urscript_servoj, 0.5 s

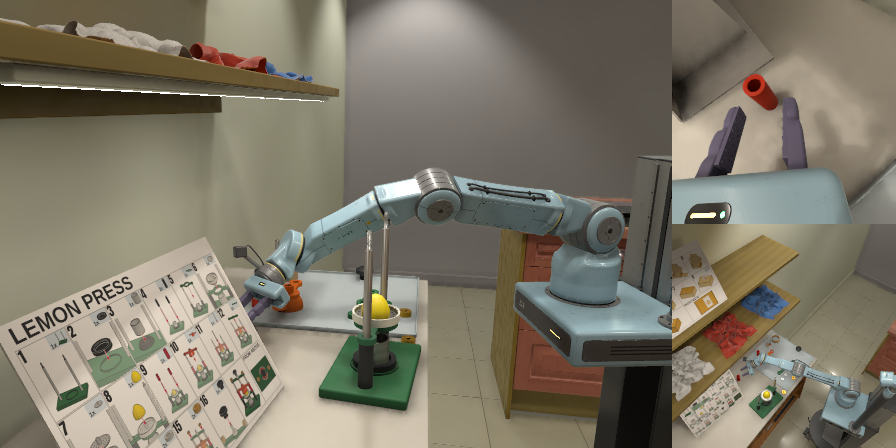R joints -13 74 -28 52 92 55 61, 870 143 78, 63 59 -50, 68 -73 -1, 40. Torso joints 596. Base. Camera 733 1178 495, -6 -97 -22, -100 6 1
servoj([-0.2270, 1.2913, -0.4886, 0.9052, 1.6061, 0.9659, 1.0700])
rq_move(115)
set_torso([0.596])
set_base([0.000, 0.000, 0.0000])

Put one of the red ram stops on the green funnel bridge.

servoj([-0.2394, 1.3675, -0.4721, 0.8110, 1.6391, 0.8991, 1.0989])
